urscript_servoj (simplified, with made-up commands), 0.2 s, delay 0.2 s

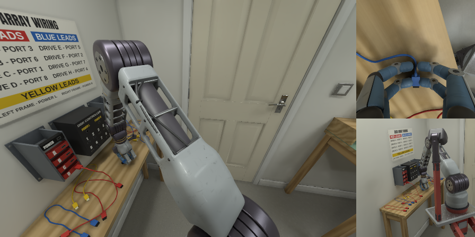R joints -3 46 100 -3 34 170, 856 26 829, 1 -2 -100, -96 -27 0, 7, tips 19 -11 131, 18 11 131, -18 14 131, -18 -14 131. Torso joints 419. Base. Camera 277 132 1414, 65 -56 -51, -65 -76 0
servoj([-0.0556, 0.7949, 1.7443, -0.0451, 0.5961, 2.9603])
rq_move(242)
set_thumb([0.019, -0.011, 0.131])
set_index([0.018, 0.011, 0.131])
set_middle([-0.018, 0.014, 0.131])
set_ring([-0.018, -0.014, 0.131])
set_torso([0.419])
set_base([0.000, 0.000, 0.0000])

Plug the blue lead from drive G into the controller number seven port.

servoj([-0.1214, 0.8059, 1.7298, -0.0319, 0.6012, 2.9503])
set_index([0.018, 0.012, 0.131])
set_middle([-0.018, -0.010, 0.115])
set_ring([-0.018, 0.009, 0.116])
set_base([0.000, 0.000, -0.0004])
